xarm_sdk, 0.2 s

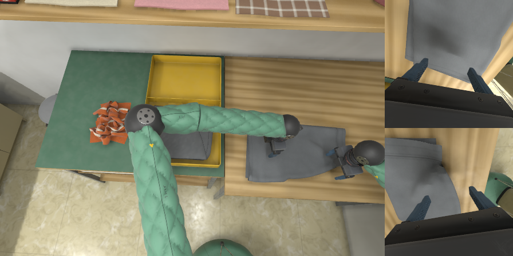R 727 -164 96, 0 -1 -100, -88 -48 1, 94. L 726 121 96, 0 0 -100, -91 -42 1, 97. Base. Camera 333 332 1046, 34 13 -93, 35 -94 -1
right.set_servo_cartesian([726.7, -163.9, 95.8, 179.6, -0.3, -61.6])
right.set_gripper_position(724)
left.set_servo_cartesian([726.1, 120.7, 95.9, 179.7, 0.0, -65.2])
left.set_gripper_position(746)
base.move(0.0, 0.0, 0.0)

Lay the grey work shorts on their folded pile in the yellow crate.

right.set_servo_cartesian([722.3, -157.6, 96.1, 179.6, -0.2, -70.0])
left.set_servo_cartesian([745.0, 118.6, 96.3, 180.1, 0.0, -73.2])
left.set_gripper_position(715)
base.move(-0.2, -0.1, 0.0)
